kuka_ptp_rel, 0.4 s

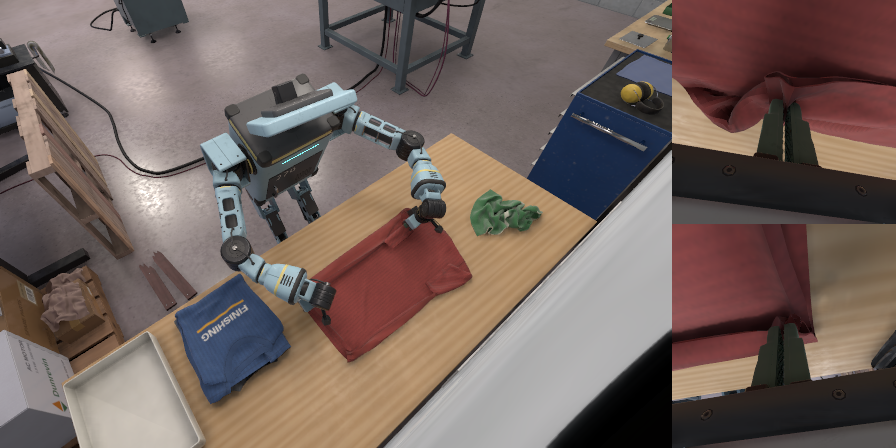R joints 101 30 -86 61 -83 107 -148, 524 -257 41, -50 0 -86, 1 -100 -1, 3. L joints 101 33 -84 67 95 -105 37, 525 257 52, -44 0 -90, 2 -100 0, 4. Torso joints 415. Base. Camera 1033 -492 1207, -49 36 -80, 62 78 -3

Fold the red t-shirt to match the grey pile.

R: PTP_REL {A1 -0.15, A2 -8.26, A3 -2.57, A4 -17.56, A5 0.79, A6 3.60, A7 -9.22}
R: GRIP(5.5)
L: PTP_REL {A1 -0.73, A2 -7.68, A3 -1.05, A4 -16.32, A5 -0.59, A6 -2.14, A7 -8.60}
L: GRIP(0.0)
